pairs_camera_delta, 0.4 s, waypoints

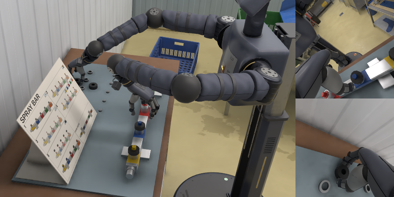R -344 -89 1908, -5 82 57, -88 -31 35, 35, tips 15 20 124, 24 70 125, 6 70 125, -10 40 61, -21 40 56. L -21 57 1511, -6 82 57, -99 -12 8, 53, tips 15 -12 124, 23 -81 126, 6 -81 125, -10 -40 66, -21 -39 60. Camera 1063, 5 -82 -57

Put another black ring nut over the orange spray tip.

R: position x=+3 y=-58 z=-40 rotation rx=+0.0 ry=+0.0 rz=+0.1 grip=-15 thumb thumb_x=+1 thumb_y=+16 thumb_z=-3 index index_x=-1 index_y=-7 index_z=-2 middle middle_x=+0 middle_y=-8 middle_z=-2 ring ring_x=+0 ring_y=+1 ring_z=-3 little little_x=+0 little_y=+1 little_z=-3 | L: position x=+0 y=+0 z=+0 grip=+1 thumb thumb_x=+0 thumb_y=+0 thumb_z=+0 index index_x=+0 index_y=+0 index_z=+0 middle middle_x=+0 middle_y=+0 middle_z=+0 ring ring_x=+0 ring_y=+0 ring_z=+0 little little_x=+0 little_y=+0 little_z=+0
